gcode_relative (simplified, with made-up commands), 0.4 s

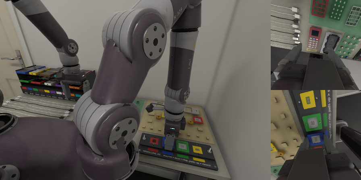R 267 -339 30, 0 0 -100, -100 2 0, 52. L 331 93 143, 0 0 -100, 0 -100 0, 94. Base. Camera -127 -286 438, 88 19 -44, 22 -98 1

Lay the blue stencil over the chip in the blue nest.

T1 G91 G1 X0.1 Y-0.1 Z3.3 A0.0 B0.0 C0.0 S46.5
